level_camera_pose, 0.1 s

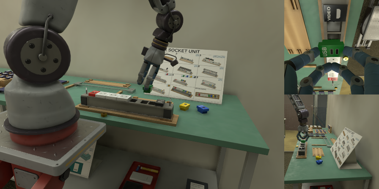R 17 181 725, -30 95 9, -27 0 -96, 42, tips 18 -29 146, 18 29 146, -18 5 145, -18 -5 145. Base. Camera 322, 1 30 95, 100 -4 0
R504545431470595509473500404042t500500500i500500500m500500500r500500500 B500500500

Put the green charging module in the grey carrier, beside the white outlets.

R493548433469595510471500404027t500519494i500473491m500477486r500523486
